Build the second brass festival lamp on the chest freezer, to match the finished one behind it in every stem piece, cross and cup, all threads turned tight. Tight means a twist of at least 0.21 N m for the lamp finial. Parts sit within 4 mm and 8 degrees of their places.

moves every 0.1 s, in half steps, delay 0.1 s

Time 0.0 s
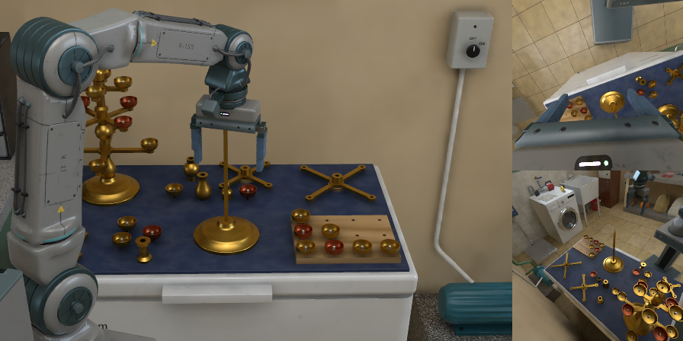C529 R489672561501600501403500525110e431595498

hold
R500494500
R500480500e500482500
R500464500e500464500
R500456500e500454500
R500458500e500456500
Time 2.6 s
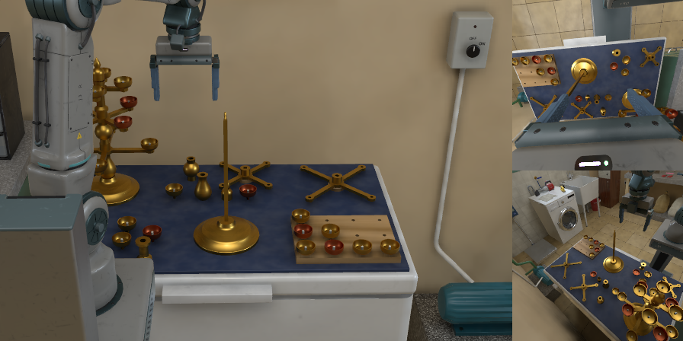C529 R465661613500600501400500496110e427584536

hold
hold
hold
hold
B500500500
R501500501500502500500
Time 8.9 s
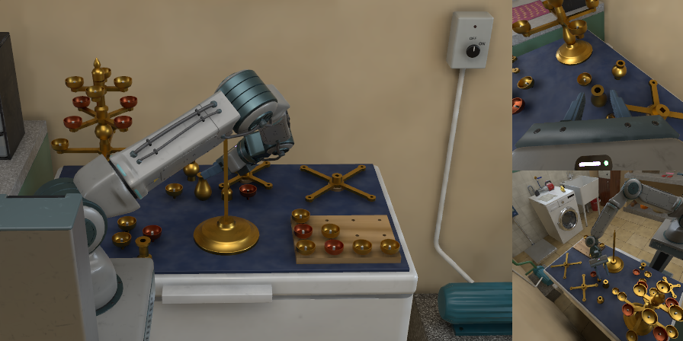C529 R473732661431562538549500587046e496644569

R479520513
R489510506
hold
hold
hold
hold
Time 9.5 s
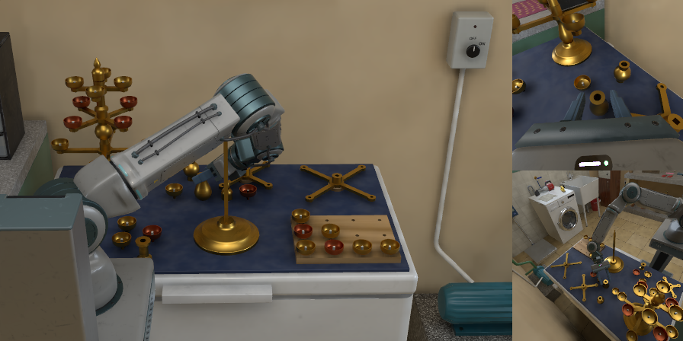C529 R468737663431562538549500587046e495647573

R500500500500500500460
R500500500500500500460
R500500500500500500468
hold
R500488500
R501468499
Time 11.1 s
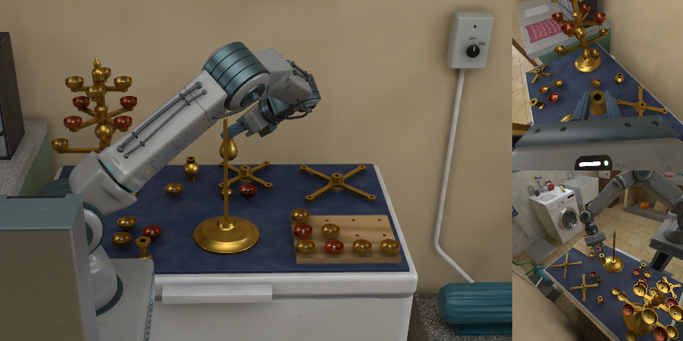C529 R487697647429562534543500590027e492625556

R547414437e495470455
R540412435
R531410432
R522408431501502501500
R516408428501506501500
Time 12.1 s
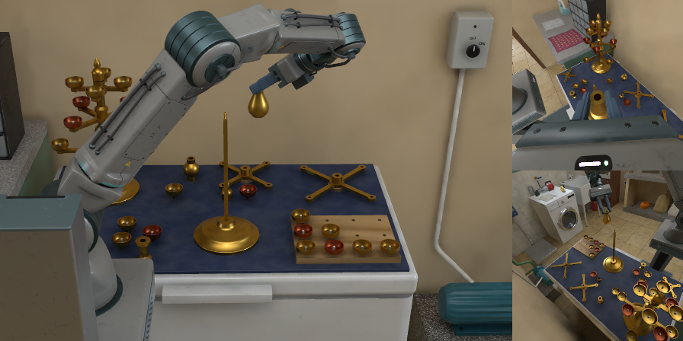C529 R502653613431562537547500588027e479604532

R506486489499502501500
hold
hold
hold
hold
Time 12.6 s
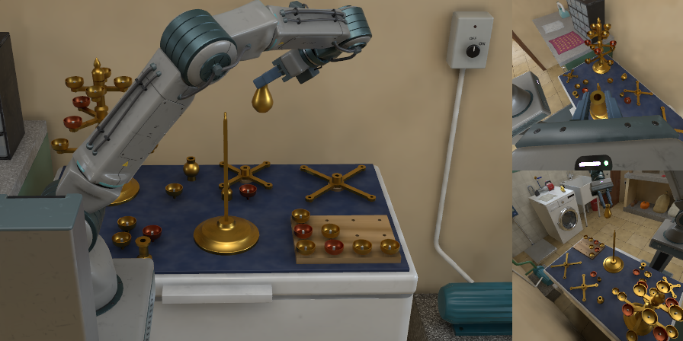C529 R504649609431562538549500587027e478603530

hold
R484498507
R466502517
R440504531
R426506539
R426508539
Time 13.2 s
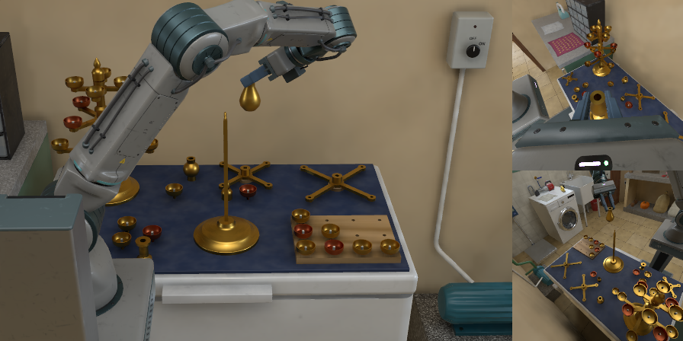C529 R495651614431562538549500587027e475601530

R438510534
R463518520
R484526507
R497530500e513506496
R499528499
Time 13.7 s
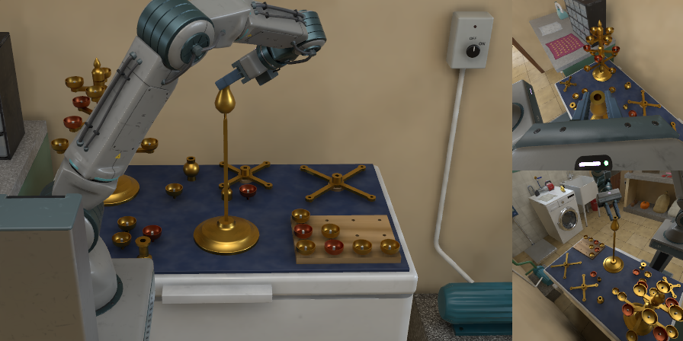C529 R484656620431562538549500587027e470598533

R500526497
R501522499
R500512500
hold
hold
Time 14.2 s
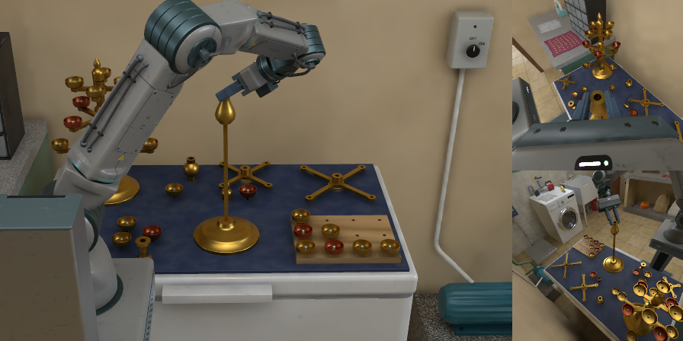C529 R484662620431562538549500587027e472599532

hold
R501516499
R501536499
R500558500
R500572500
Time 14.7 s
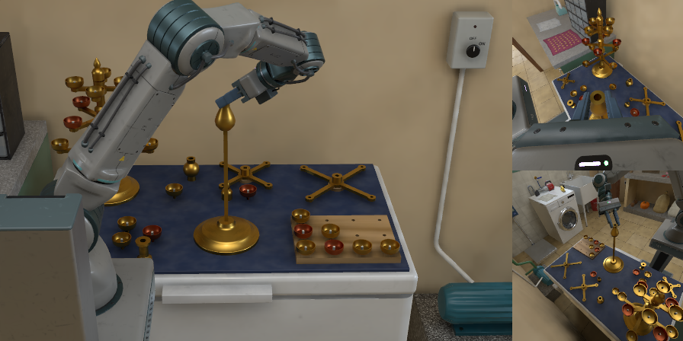C529 R484667620431562538549500587027e473600533

R499580499
R499582499e537530503
R499582499
R499582499
R500582500
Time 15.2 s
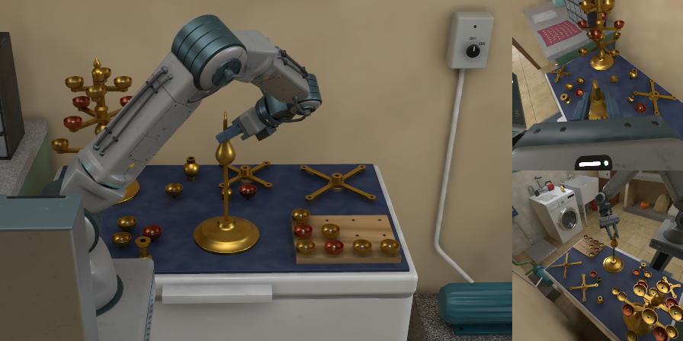C529 R484689620431561538549500587027e482607534

R500582500
R500582500
R499582499e540546509
R499580499e540548509
R499576499e535548510
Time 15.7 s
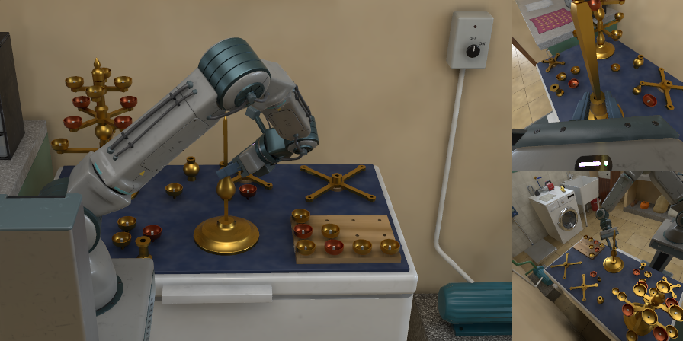C529 R484711620431562538549500587027e492617538

R499562499
R497544500
R497528500
R497518500
R497508500
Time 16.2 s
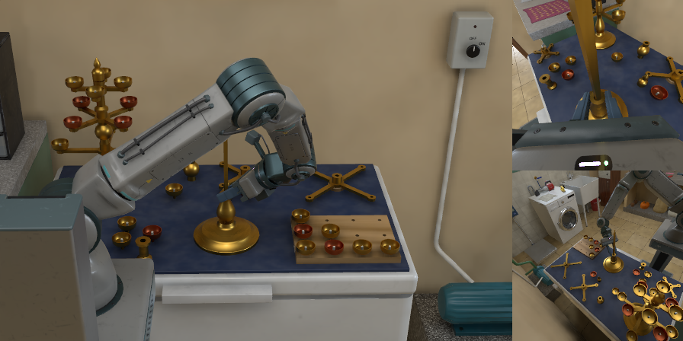C529 R484725620431562538549500587027e499627540

hold
hold
R497502500500500500519
hold
hold
R500498500
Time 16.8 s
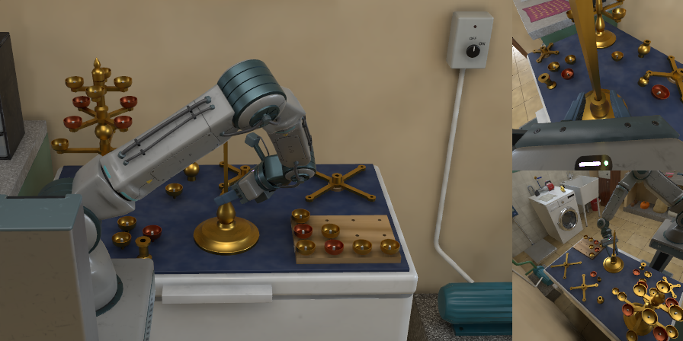C529 R484726620431562538549500587046e499628541

R510492496
R523482489
R550478490500508500500
R579482500500518500500
R600492513500528500500e516518485
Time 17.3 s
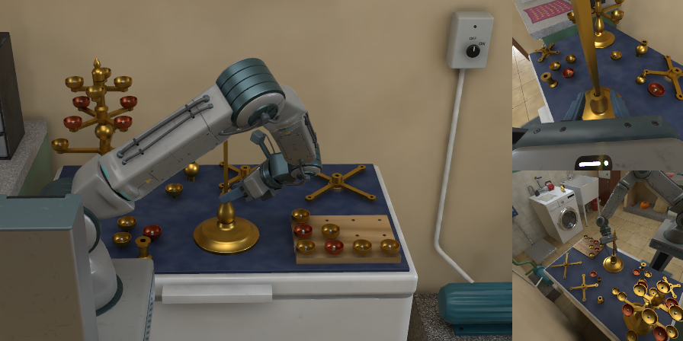C529 R489723619432562540551500586046e499627539

R606506527500534500500e521530490
R602514540500538500500e520534500
R599518549500540500500e518536510
R593522554499540499500e517538517
R589524561499540499500
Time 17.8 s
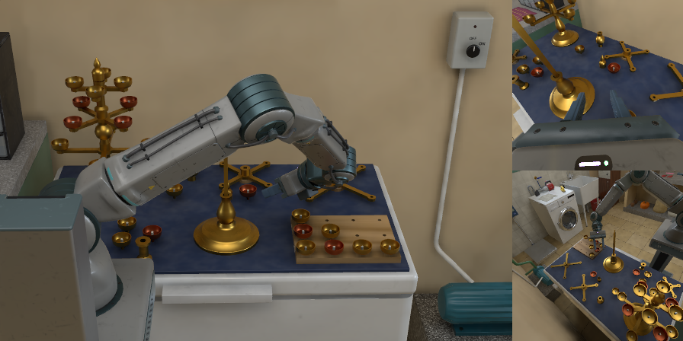C529 R515724626447562558574501567046e503634538

R582524571501540499500
R577524578501540499500
R573526585500540500500
R570526591500540500500
R566528595501540499500
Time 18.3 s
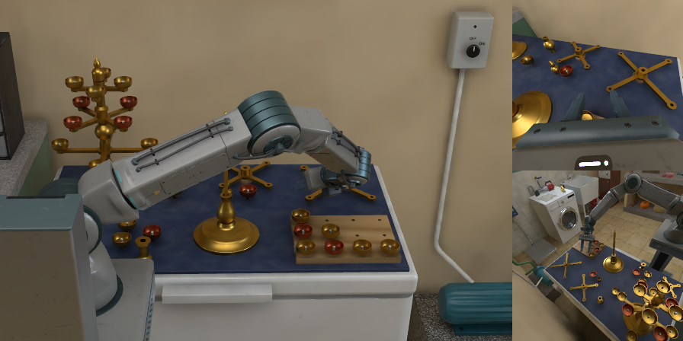C529 R537730644470562573593501538046e506645548

R563528595500538497500
R556524585500536497500
R546518570499530499500
R532512547500522500500
R518508527501514499500
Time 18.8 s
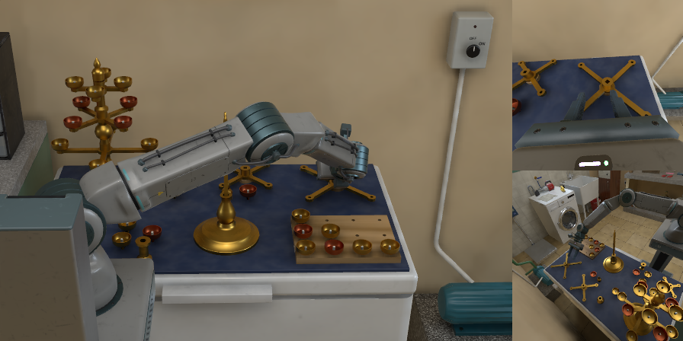C529 R553736667494562578600500508046e504658564

R508504511
hold
hold
hold
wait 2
R503508511
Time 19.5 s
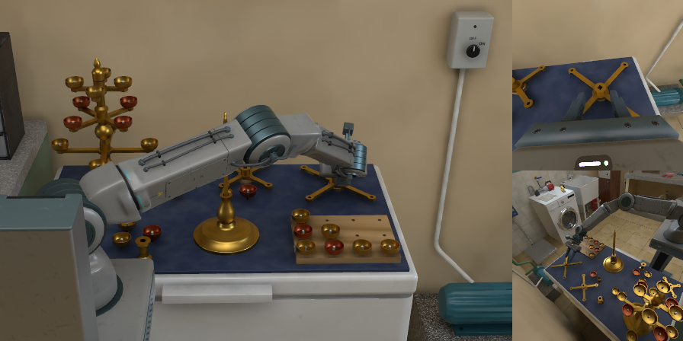C529 R555737670499561579600500501046e503660567

R508518523
R507528533
R505530537
R503524531
R500518523
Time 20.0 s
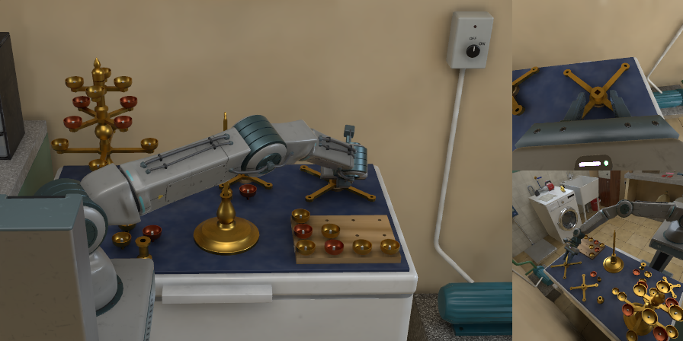C529 R557742676499561579600500502046e501670573

R499508513
hold
hold
hold
R500500500500500500460
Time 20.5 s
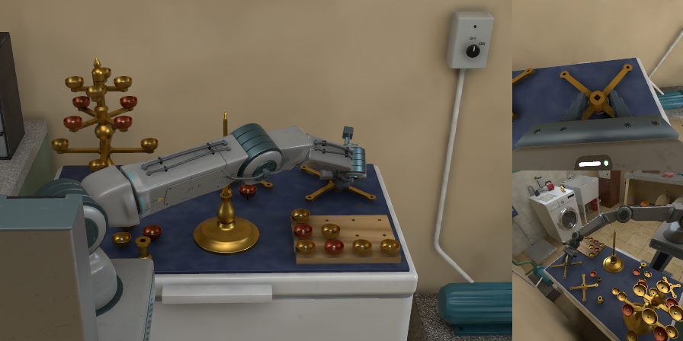C529 R556744680499561579600500502046e499675576

R500500500499500501460
R500500500499500501462
R500500500500500500500
R499498499
R497486494
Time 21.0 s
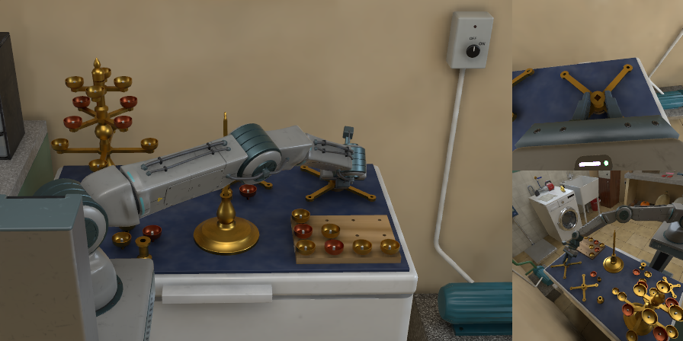C529 R557744680499561579600500502027e499675576

R496472484500498500500
R489452460501492499500
R481442435500488500500
R472434415500484500500
R468434408501482501500e519410414
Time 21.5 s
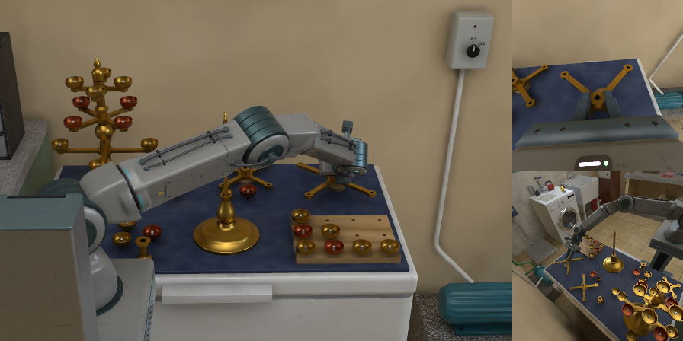C529 R553735670494562578600500507027e502662569

R467434406503480500500e513420414
R465436408503480500500e502424419
R462436408500480500500e495426426
R459434408500480500500
R459434408501478501500
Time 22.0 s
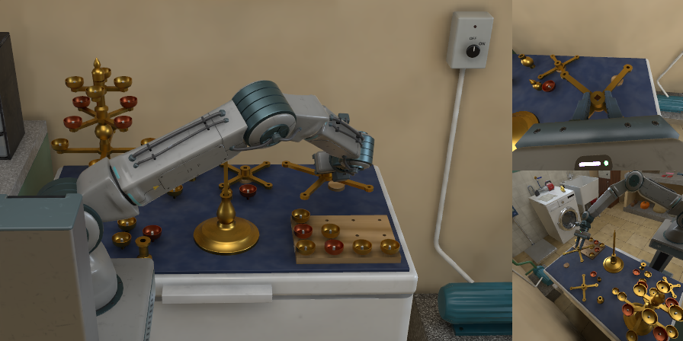C529 R544720645482562576597500524027e504640548

R458432412501478501500
R455430415501476501500
R451428416500476500500
R447428421500474500500
R442424428501472501500
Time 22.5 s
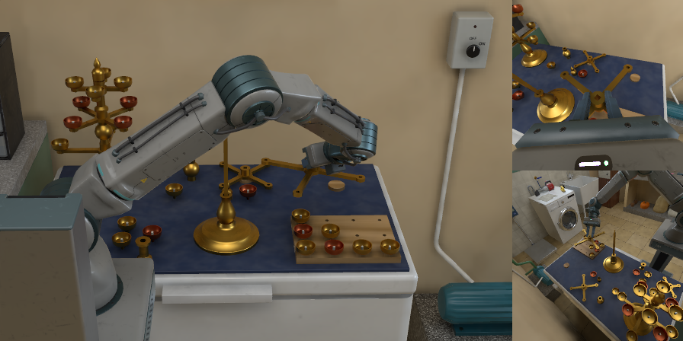C529 R533703623467562571590500543027e497623532

R438420437501472501500
R434416447501472501500e452448469
R427412460501472501500
R424412471501474501500
R424410485500478500500
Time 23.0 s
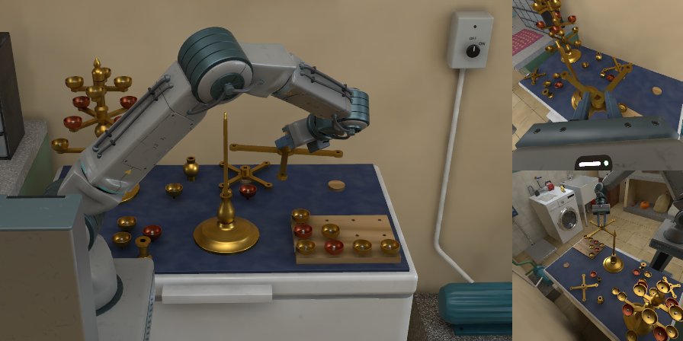C529 R516682609450561561577500563027e485608524

R425410495500482500500
R434418504501488501500
R446432505501492501500
R463452505
R479470504
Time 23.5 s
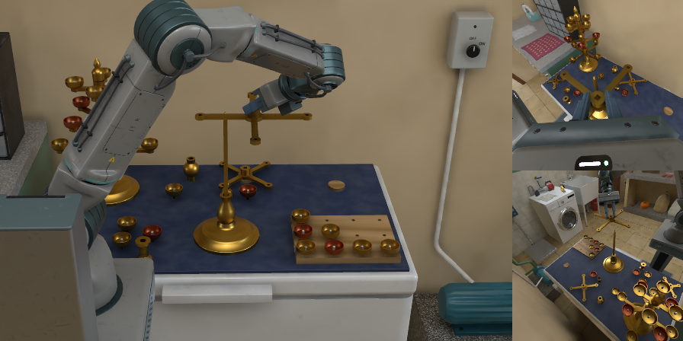C529 R499663608443562555569500572027e469597524

R492484503
R497490500
hold
hold
hold
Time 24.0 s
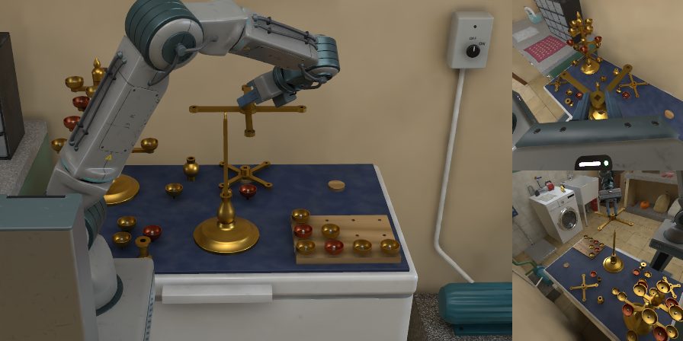C529 R497660609443561554569500572027e466595525

hold
hold
R484502513e499500499
R469504528e494498503
R450508546
R442512552
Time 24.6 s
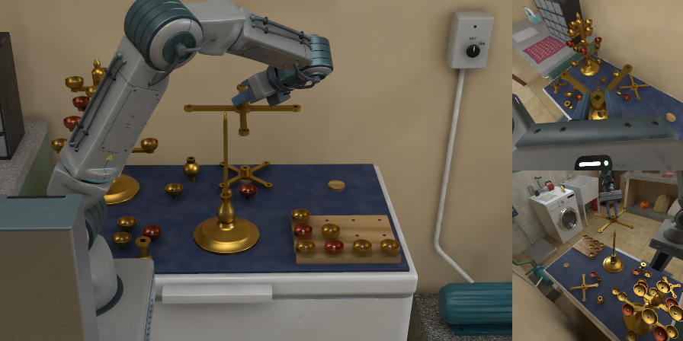C529 R493661613443561555569500572027e466595525

R453520541
R474528523
R493532507501502501500
R500530500
R500526497
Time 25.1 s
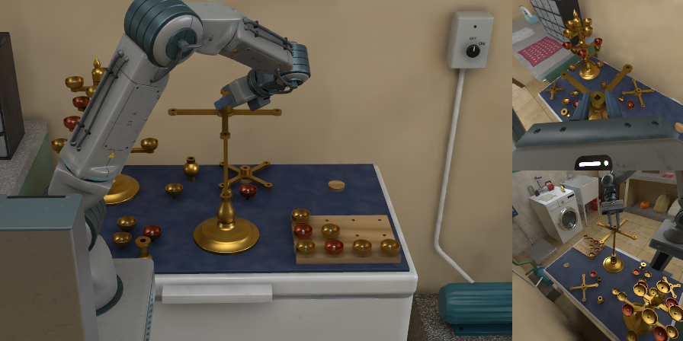C529 R484668621443561555570500572027e465595529

R500524497
R501514499
R499504499
hold
hold
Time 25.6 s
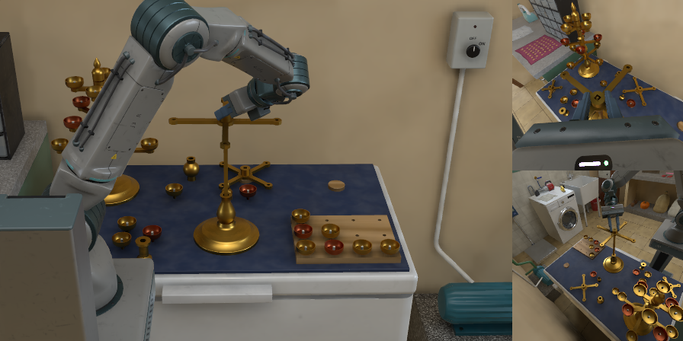C529 R484673620443561555570500572027e468596529

R500514500
R500534500
R500558500e537522500
R501574499e547530502
R500582497e549534504
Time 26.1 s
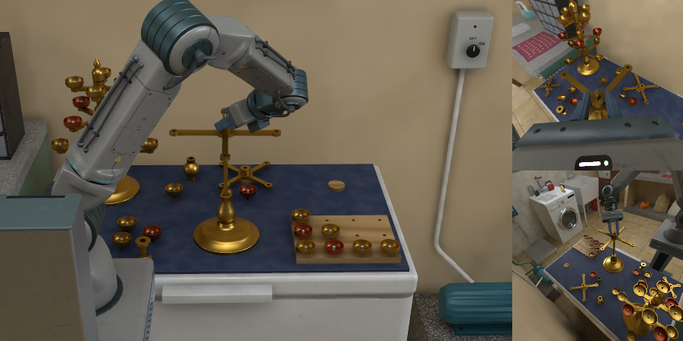C529 R484682620443561555570500572027e471598529

R499582499e548536509
R499582499e548540509
R499582499e548544509
R499580499e548546509
R500576497e545546509
